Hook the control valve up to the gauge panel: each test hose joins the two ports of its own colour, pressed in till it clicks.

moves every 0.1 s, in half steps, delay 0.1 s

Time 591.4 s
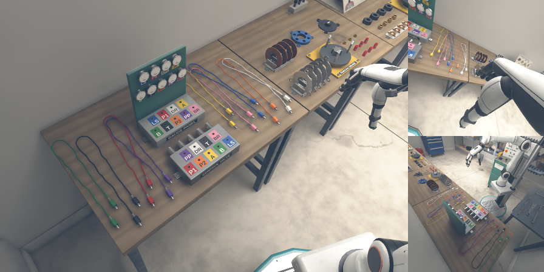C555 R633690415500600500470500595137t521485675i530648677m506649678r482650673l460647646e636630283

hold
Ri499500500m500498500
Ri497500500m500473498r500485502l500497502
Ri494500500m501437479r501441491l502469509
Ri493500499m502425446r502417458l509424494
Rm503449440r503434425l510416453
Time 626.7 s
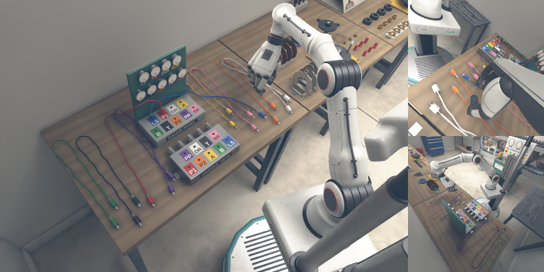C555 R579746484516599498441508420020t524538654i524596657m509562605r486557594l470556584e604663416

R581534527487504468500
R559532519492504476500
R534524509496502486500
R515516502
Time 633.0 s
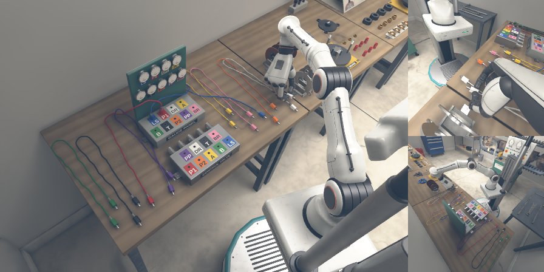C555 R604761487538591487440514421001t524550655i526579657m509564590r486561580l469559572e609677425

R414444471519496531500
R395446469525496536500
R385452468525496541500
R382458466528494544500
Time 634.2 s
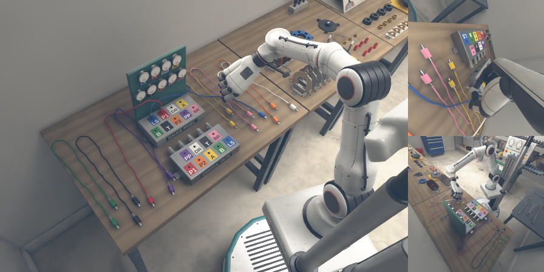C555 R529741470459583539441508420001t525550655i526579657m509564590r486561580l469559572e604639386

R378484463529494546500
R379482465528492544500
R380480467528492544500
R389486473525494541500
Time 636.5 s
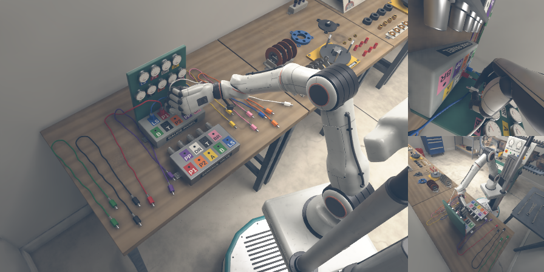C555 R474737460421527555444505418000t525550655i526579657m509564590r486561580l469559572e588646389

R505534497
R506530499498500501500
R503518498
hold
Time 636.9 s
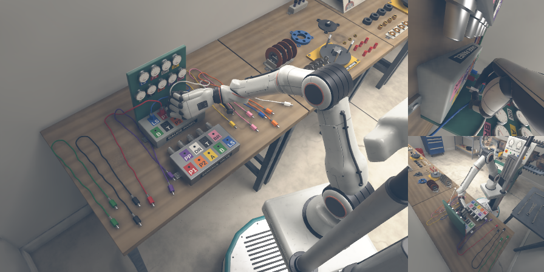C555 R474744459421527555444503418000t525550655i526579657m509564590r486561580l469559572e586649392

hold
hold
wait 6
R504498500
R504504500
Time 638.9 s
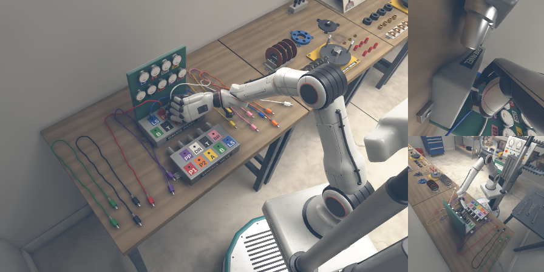C555 R474748459421526555444502417000t524550655i526579658m509564590r486561580l469559572e584651394

R507520500
R507524500
R507528500
R509524499
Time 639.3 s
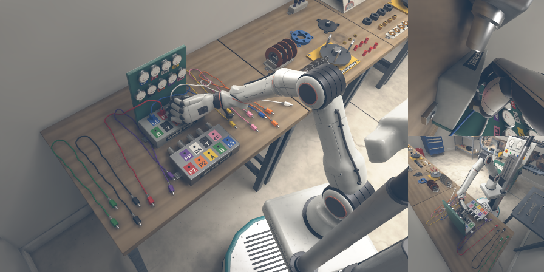C555 R474750459420526555444502417000t523550655i526580658m509564590r486561580l469559572e584652395

R509524499
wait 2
R509516499t503514493i503485492
R510508496t501500500i500499500
R518496491500500500500t500499500i500501500
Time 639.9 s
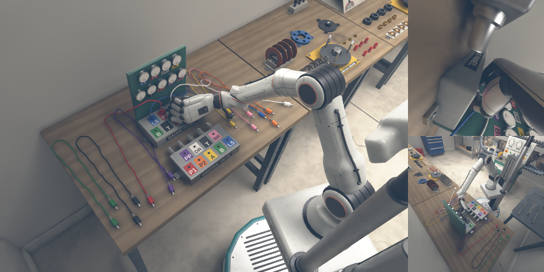C555 R474750459421526555444502417000t522550655i526580658m509564590r486561580l469559572e584652395

R530476484500500500500t501498500i500501500
R545448477496500498500t500498499i500501498
R558430473492502491500t501494500i499507499m500499506r500497504l501498504
R571418474485504483500t501490500i498512499m500498510r500498504l500498504
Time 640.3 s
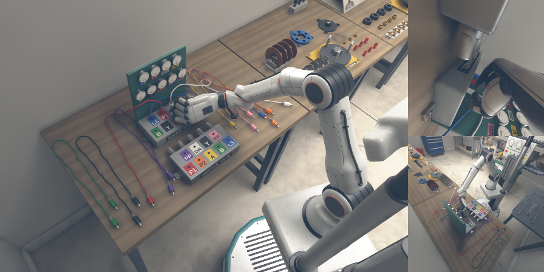C555 R480745456421528555443501418003t522548655i526582658m509564590r486561580l469559572e588647391

R579408476479504478500t501490500i499512499m500498510r500498509l501498508
R583402479474504474500t501495499i499507499m499500508r500499506
R585402482473506472500m499500505r500500505l500500504
R589416491471506469500m500500504r500500503l500500502
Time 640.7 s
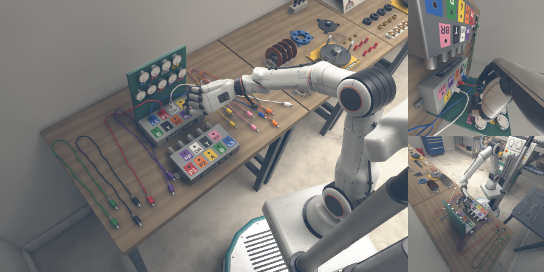C555 R494730451427544552442499419019t523538655i524594657m509561600r486558587l469556579e603634373

R593438505466506465500m500500502r500500503l500500502
R589470522461508461500l501500502
R581498534460508459500r500499502l501499502
R562526542458510456500
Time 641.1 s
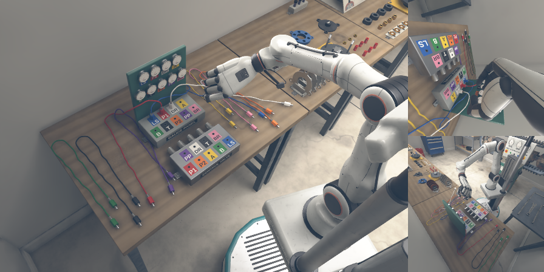C555 R517716451445574540437494423020t524538654i524596657m509561605r486558592l469556583e610631366

R542546544458510456500r500499501
R524560542460510454500
R514564541462508458500
R507564538463508460500
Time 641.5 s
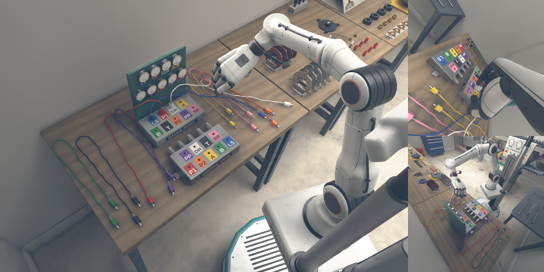C555 R528726458475595516430493429020t524538654i524596657m509561605r486557594l470555585e603638384

R506562536465508463500
R507558533469508465500
R509556530471508469500
R507554526473506472500
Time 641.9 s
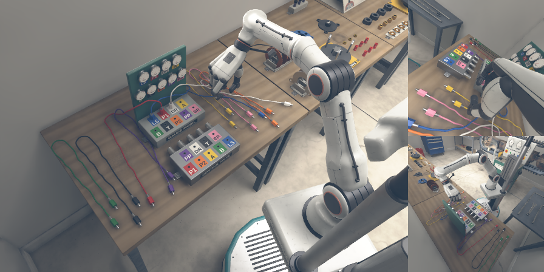C555 R531740465503599489424495435020t524538654i524596657m509561605r486557594l470555585e592657406

R508552524477504474500
R507554519481504477500
R506548510488504484500
R506530501493502493500
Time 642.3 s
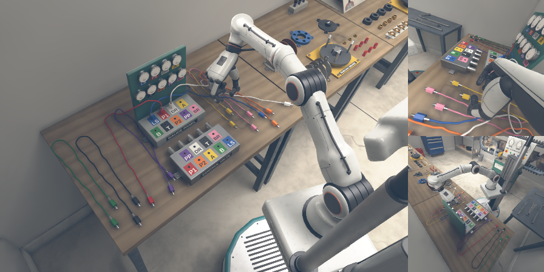C555 R534751470522593471421499438020t524538654i524596657m509561605r486557594l470555585e585680420

R503512498
R502504499
hold
hold
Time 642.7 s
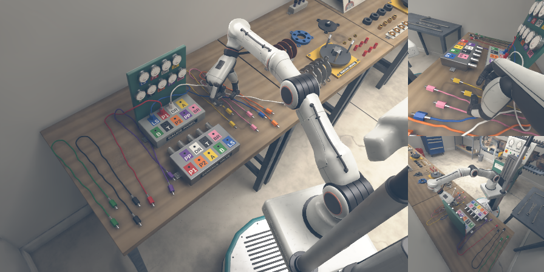C555 R534756470525591467421500439020t524538654i524596657m509561605r486557594l470555585e584685422

hold
R507516493t501505500i501495500
R512534485500498500500
R513542483i500495500
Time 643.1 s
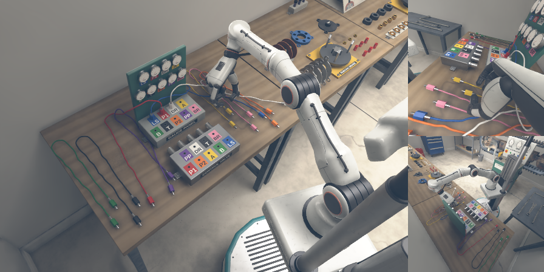C555 R535759469525591467421500439016t524541654i524593657m509561605r486557594l470555585e584684422

R512536485i500495500
R510526489t500501500i501495500
R507516493t500502501i501495500
Rt500503501i501495500
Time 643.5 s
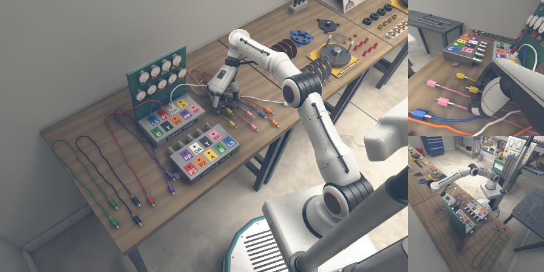C555 R537766466525591467421500438010t525543654i525588657m509561605r486557594l470555585e585683421

Rt500503501i500495500
Rt500503500i500494500
Rt499504500i500494500
Rt500504500i501494500
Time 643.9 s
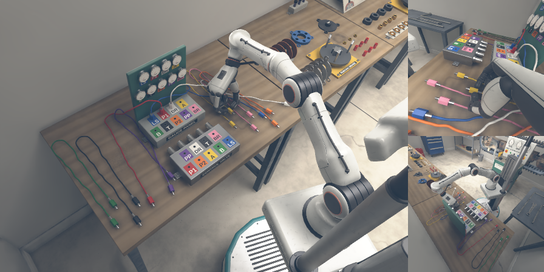C555 R537766467525591468421500438005t525546655i526582657m509561605r486557594l470555585e585682421

Rt499500500i500498499
Rt500505498i501495497m500500499r500500499l500500499
Rt500506498i501494497m500500497r500500497l500500498
Ri501494497m500500497r500501496l501501497
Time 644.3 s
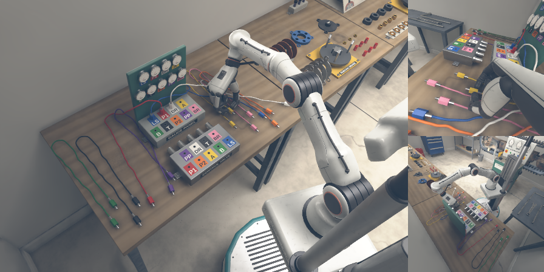C555 R537766467525591468421500438003t525546655i526580657m509561605r486557593l470555584e585682421

Rt500507498i501494497m500500497l501501497
Ri501493497m500500497r500501498
R501498497t500508497i501493497r500500498
R501490494
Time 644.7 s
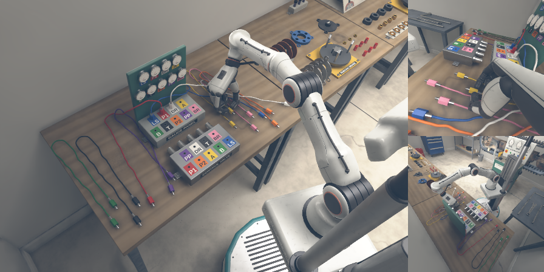C555 R537766467525591468421500438002t525546655i526578657m509562600r486558589l470556581e585682421

R504476491502500503500t500510496i501492496m500500499l500500499
R507460489507498507500t501511496i502491496m500501498r499501498l500500498
R514450477513498513500t501512495i502490495m500501497r499501497l500501497
R521448466516498518500m500500496r500501497l500501497
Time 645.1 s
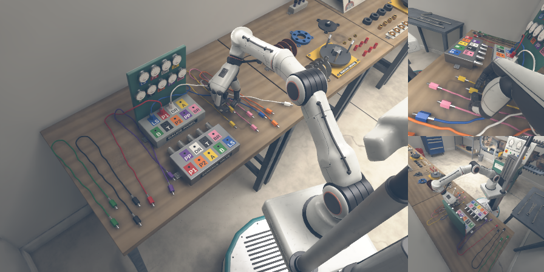C555 R537761465522593471422499438002t525547655i526578657m509562598r486558587l470557579e586676418

R519452459520496525500t501513494i502489494m500500496r500501497l501501497
R513460457526496531500r500501497
R505466455530496533500t501513494i502488493
R483466461533494538500t501514494
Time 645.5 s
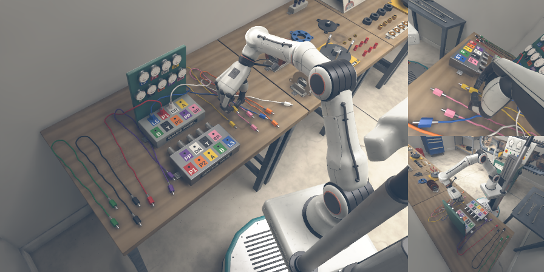C555 R539752457503599489424495435002t525548655i527578657m509563594r486559583l470558576e595654404

R458466470535492542500i503487493r500500501
R435468479538492542500t501515493i503486492m500500501l500500501
R422472488538494542500
R417472495538494545500t501516492i501485491
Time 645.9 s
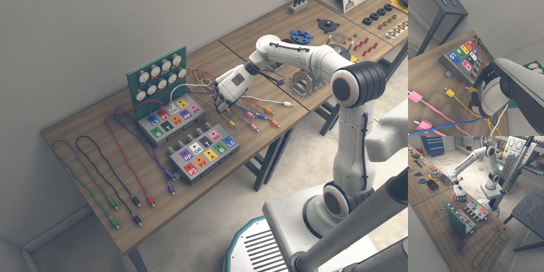C555 R529746453477596513429492430001t525548655i528578657m509562594r486559584l470558576e601640387

R418472502538492545500
R420474512539492544500
R421476521539494544500t501517492i503484490
R421476528539492547500
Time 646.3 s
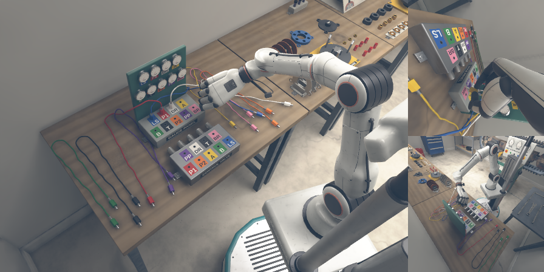C555 R510739455448577536435492424001t525548655i526578657m509562594r486559584l469558576e602637380

R423480532538492545500t501518491i501482489m500500499r500501499l501500499
R431488534534494540500t504519490
R436496530528494534500
R449508525519496523500t506520490i502481488r499500499
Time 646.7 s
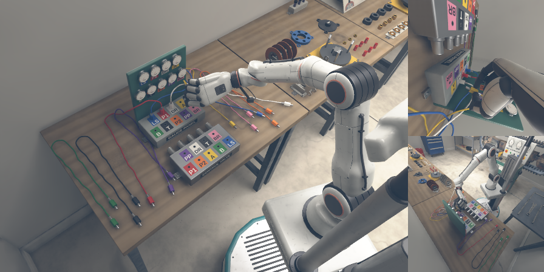C555 R490734463425543551442494419001t523548655i527578658m509562594r486560583l470558576e597641386

R464514518512498516500
R479512511t505522489i504480487m500501499l500500499
R490508506
hold
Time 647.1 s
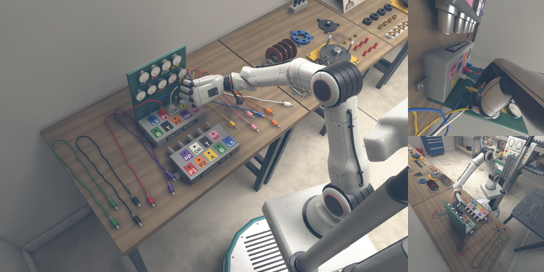C555 R483736467421532553443495418001t525548655i526578657m509563593r486559583l469558575e592646392

Rt504523488i504479486m500500499r500501499
R502498499
Rt504524487i505478485m500500499r500501498l500501499
hold
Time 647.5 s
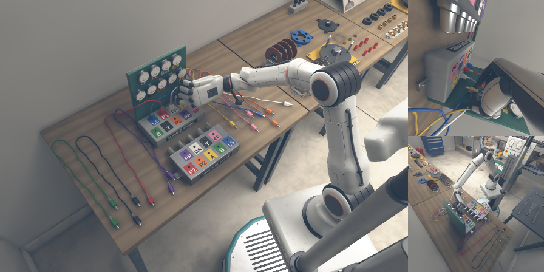C555 R483736467421532553443495418001t525548655i526578657m509563592r486560582l469558574e591647393

Rt504525486i505477484m500500499
hold
Rt504526486i506476484m500500499l501500499
R502508499504500500500i505475483m500501499r500501499
R502522496510498496500t504527485m500501499
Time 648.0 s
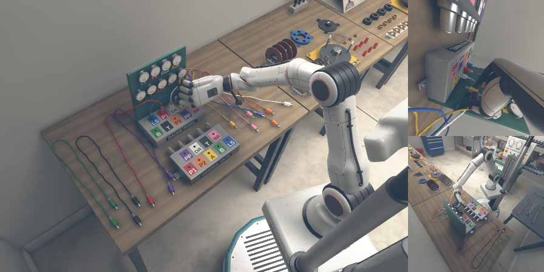C555 R483736467421532553443495418001t525548655i526578657m509563591r486560581l469559573e591647393

R502532496514498496500
R502534496514500496500
R502524496510500496500
R503508498
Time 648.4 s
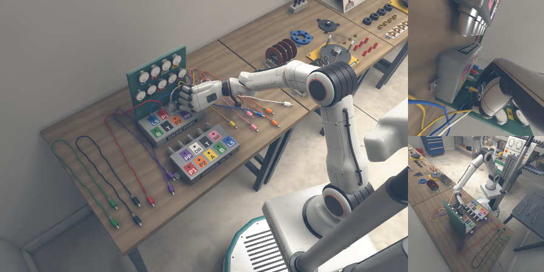C555 R482743467421529555444504417002t525548655i526578658m509564590r486561580l469559573e590649395

hold
hold
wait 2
R502498499
R503506498499500506500
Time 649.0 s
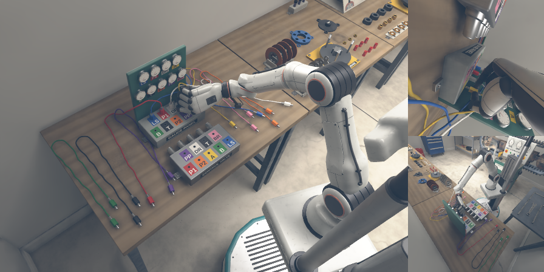C555 R483744467422529555444506417002t525548655i526578658m509564590r486561580l469559573e589649395

R503514498498500508500
R504518500
R505516497499500503500
R505514497
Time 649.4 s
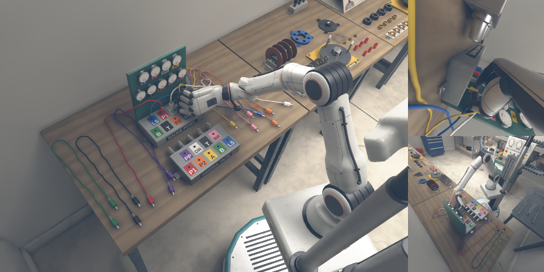C555 R483747467421526555444503417002t525548655i526578658m509564590r486561580l469559573e589651397

hold
hold
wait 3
R504508500
R504514500
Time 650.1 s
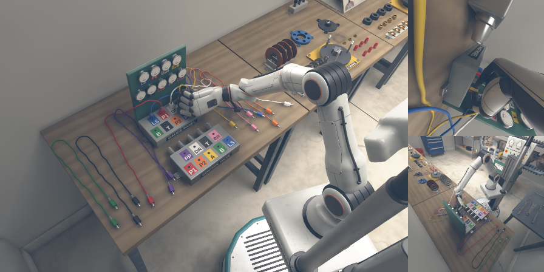C555 R483748467420526555444503417001t524549655i526578658m509564590r486561580l469559573e588651398

R506520499
R507524500
R507528500
R507524500
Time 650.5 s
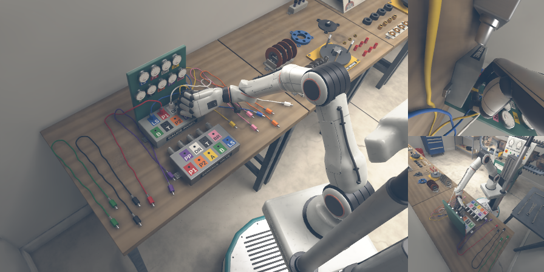C555 R483749467420525555444503417001t523549655i526578658m509564590r486561580l469559573e588652399

R507526500
R507524500
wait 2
R507518500t503514494i503486492
R510510496t501500500i500499500
R517498489t500499500i500501500
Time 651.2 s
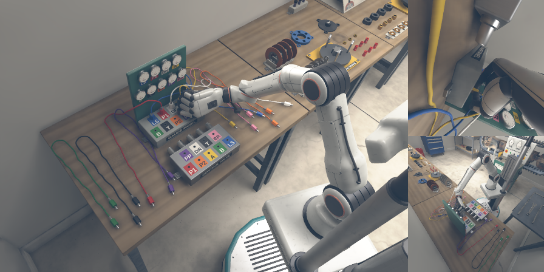C555 R483749467420526555444502417001t522549655i526579658m509564590r486561580l469559573e588653399

R523482481t501498499i500501499
R532470464494502494500t500498499i500500498
R533472451485504483500t501494500i499508499m500498506r500499502l500499502
R527480438473504472500t501490501i498513499m500499508r500495505l501497508
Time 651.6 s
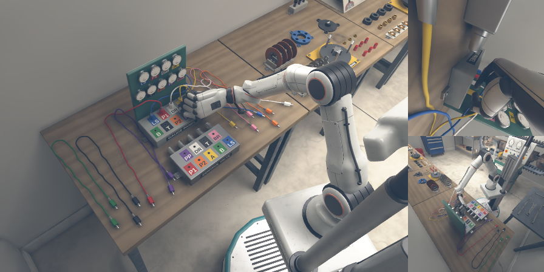C555 R488747463422529555443501418004t522547655i526580658m509564590r486561580l469559573e591648395

R524490429463506464500t500489500i498513499m500500508r500497509l500499506
R518494423461510461500t501495500m500500508r500499506l500499503
R508494419461510461500t501500500m500499507r500500503l501500502
R490496409461508461500r500500503l501500502
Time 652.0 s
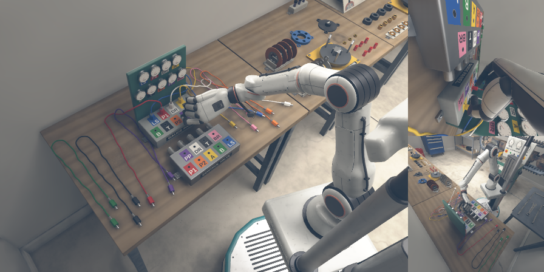C555 R493747448435559548439497421022t523536655i524595657m509563600r486557588l469557579e596638380

R473498401463508464500r500500503l501500502
R456500393466508469500m499500501r500500503l500500502
R444500389469506472500r500500503l500500502
R439500387469506472500m500500501l500500502
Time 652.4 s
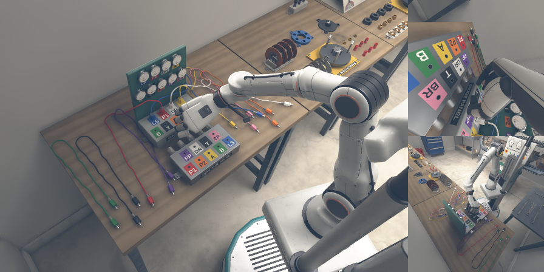C555 R491748429455582535433494426020t524538655i524596657m509562605r486557591l469557582e595635371

R438500386470506471500
R438500386469506472500l501499501
R438502386469506472500l501499501
R438504386469506472500
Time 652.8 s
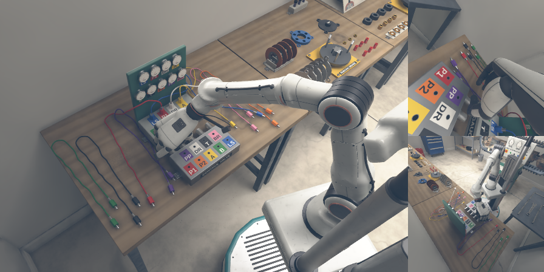C555 R478749403476596517428494431020t524538655i524596657m509562605r486557594l469556584e586638368

R436502387470506474500
R428502392471508476500
R421504401472508478500
R411506407473506479500
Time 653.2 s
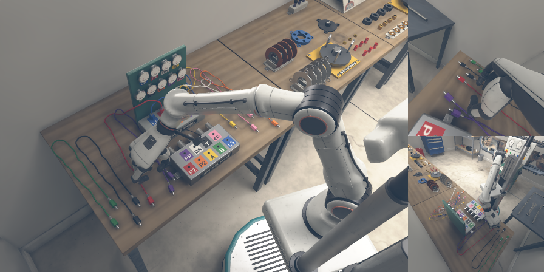C555 R463750375501600494423497437020t524538655i524596657m509562605r486557594l470555585e571645367

R405506416474506481500
R408506425478506483500
R416508434480504487500
R431512442481504488500
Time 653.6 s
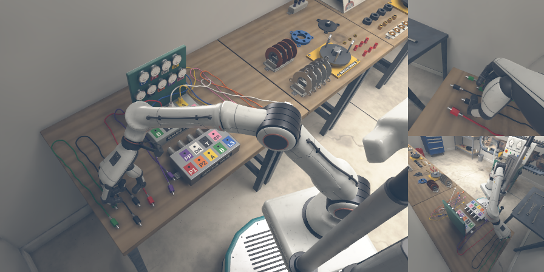C555 R444751355517596477420500440020t524538655i524596657m509562605r486557594l470555585e552662366

R448522455485504491500
R469520472491504496500
R488516489
R498506497497502502500
